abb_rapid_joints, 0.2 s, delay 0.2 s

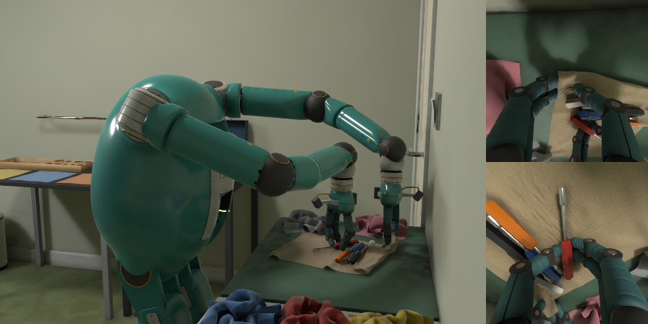R joints 73 18 -63 79 66 -93 -59, 441 32 838, -1 0 -100, -64 77 0, 13, tips 0 -16 146, 12 14 147, -12 14 147. L joints 92 30 -95 58 -75 66 -53, 566 79 849, 0 -8 -100, -11 -99 8, 17, tips 0 18 145, 12 -16 147, -12 -17 147. Torso joints 487. Base. Camera 572 -1354 1299, -27 95 -17, 96 27 -1
T_ROB_R: MoveAbsJ [72.7,17.6,-63.4,79.4,66.2,-93.2,-58.6], vmax, fine, tool0;
T_ROB_R: g_MoveTo 12.6;
T_ROB_R: Set_thumb [0.0,-15.9,145.8];
T_ROB_R: Set_index [11.5,13.5,146.8];
T_ROB_R: Set_middle [-11.5,14.1,146.8];
T_ROB_L: MoveAbsJ [91.7,30.1,-95.0,58.2,-75.1,66.5,-52.8], vmax, fine, tool0;
T_ROB_L: g_MoveTo 17.0;
T_ROB_L: Set_thumb [0.0,17.6,145.2];
T_ROB_L: Set_index [11.5,-16.4,146.5];
T_ROB_L: Set_middle [-11.5,-16.6,146.6];
Set_torso [486.7];
Set_base [0.0,0.0,0.0];

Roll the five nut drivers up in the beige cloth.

T_ROB_R: MoveAbsJ [72.6,17.6,-63.4,79.2,66.2,-93.1,-58.7], vmax, fine, tool0;
T_ROB_R: g_MoveTo 0.2;
T_ROB_R: Set_thumb [0.0,-1.8,140.2];
T_ROB_R: Set_index [11.5,3.0,143.1];
T_ROB_R: Set_middle [-11.5,3.8,143.2];
T_ROB_L: MoveAbsJ [91.8,30.4,-94.9,58.5,-75.1,66.5,-52.8], vmax, fine, tool0;
T_ROB_L: g_MoveTo 16.2;
T_ROB_L: Set_thumb [0.0,17.3,145.1];
T_ROB_L: Set_index [11.5,-16.2,146.6];
T_ROB_L: Set_middle [-11.5,-16.8,146.5];
Set_base [-0.1,-0.1,0.0];
